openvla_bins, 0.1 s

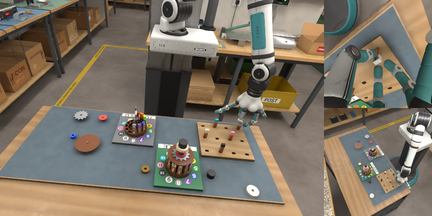R 360 60 905, -9 79 61, -4 61 -79, 23, tips 0 -19 147, 113 -37 129, 12 16 147, -11 16 146, -110 -36 132. Base. Camera 639, 8 -79 -60

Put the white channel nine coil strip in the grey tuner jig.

128 129 128 128 128 128 22 128 128 128 128 128 128 128 127 128 128 128 128 128 128 128 128 128 128
